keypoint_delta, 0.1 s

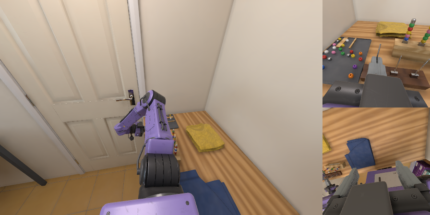R 299 140 -11, 0 100 0, 10 0 -99, 94. L -66 557 567, 92 30 26, 23 14 -96, 2. Base. Head 84 33. Camera 636, 0 55 84, 100 0 0

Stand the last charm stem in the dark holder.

L502504488495496525494498516 B500500500
